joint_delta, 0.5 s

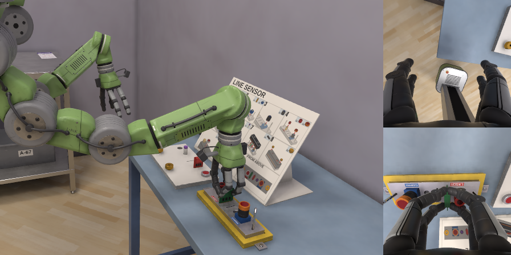R joints 4 28 30 54 126 141 24, 627 -232 62, 4 0 -100, -14 99 -1, 0, tips 19 -5 144, 18 6 145, -18 11 146, -18 -10 146. L joints 31 -37 84 76 126 155 -164, 405 338 107, 19 -10 -98, 28 -95 15, 126, tips 18 74 147, 18 -74 147, -18 -74 147, -18 74 147. Torso joints 735. Base. Camera 231 -1022 598, 31 87 -38, 95 -31 6

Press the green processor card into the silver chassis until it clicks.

R501490519500484523482500t499517490i500473484m500467479r500535478 L502495504503500502497500 B500500500
